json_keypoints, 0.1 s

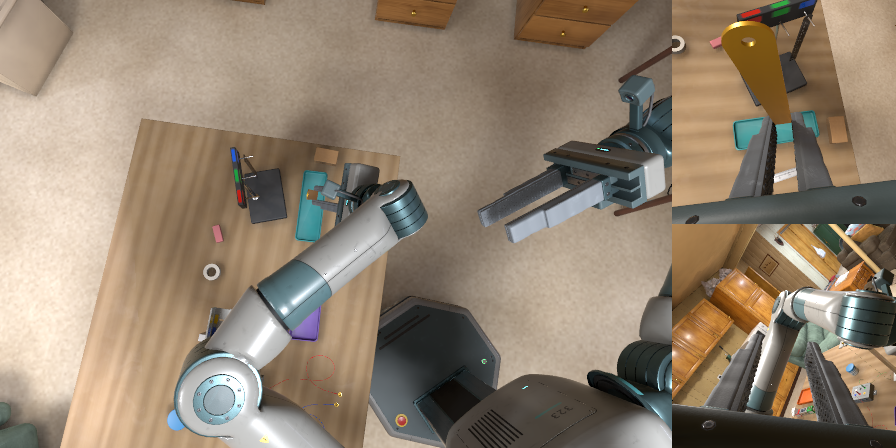R 448 -84 572, 10 99 -3, 51 -7 -85, 46. L 666 60 274, 49 25 -84, 72 -66 22, 17. Camera 498 134 1036, 13 -9 -99, -55 -84 0
{"right": {"points": [436.9, -203.1, 575.0, 431.5, -81.3, 599.8, 465.4, -86.1, 543.5]}, "left": {"points": [607.0, 30.2, 374.6, 678.9, 48.0, 278.4, 652.5, 72.3, 270.2]}}

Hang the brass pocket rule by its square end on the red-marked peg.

{"right": {"points": [436.6, -203.2, 575.0, 431.1, -81.4, 599.7, 465.1, -86.3, 543.5]}, "left": {"points": [643.1, 28.0, 319.7, 698.5, 74.0, 223.2, 681.8, 85.0, 220.9]}}
